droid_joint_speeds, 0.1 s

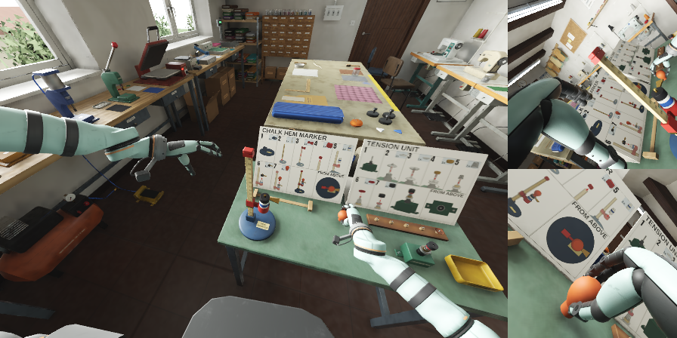R joints 12 43 -36 97 -16 -46 95, 511 -294 49, 51 -3 -86, 85 -11 51, 36, tips 15 15 105, 19 63 106, 3 63 105. L joints -51 137 34 110 -128 -30 -117, 450 212 327, 24 -38 -89, -47 76 -45, 81, tips 13 10 103, 18 -89 104, 3 -89 105. Torso joints 332. Base. Camera 99 13 666, 71 11 -69, 14 -99 -1

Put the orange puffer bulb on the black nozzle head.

[0.03, 0.22, 0.08, 0.62, 0.53, -0.35, -0.28, 0.74, 0.000, 0.000, 0.000, 0.000, 0.000, 0.000, 0.000, 0.000, 0.000, 0.00, 0.00, 0.00, 0.00, 0.00, 0.00, 0.00, 0.00, 0.000, 0.000, 0.000, 0.000, 0.000, 0.000, 0.000, 0.000, 0.000, 0.000, 0.000, 0.000, 0.00]
